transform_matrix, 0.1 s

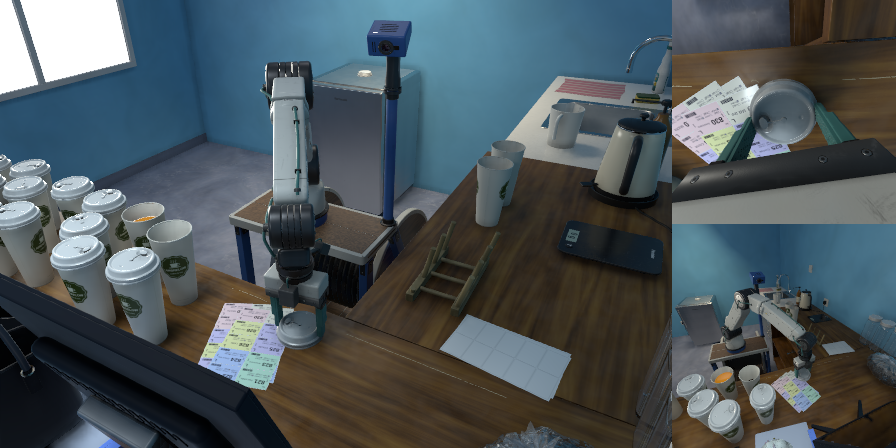R 811 364 24, 0 0 -100, -17 99 0, 79. Camera 1416 825 689, -74 -45 -50, -51 86 -2
matrix: -0.986 -0.167 0.000 0.811 -0.167 0.986 -0.001 0.364 0.000 -0.001 -1.000 0.024; gripper: 0.079

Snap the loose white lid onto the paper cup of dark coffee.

matrix: -0.986 -0.167 0.001 0.811 -0.167 0.986 0.001 0.360 -0.001 0.000 -1.000 0.052; gripper: 0.076
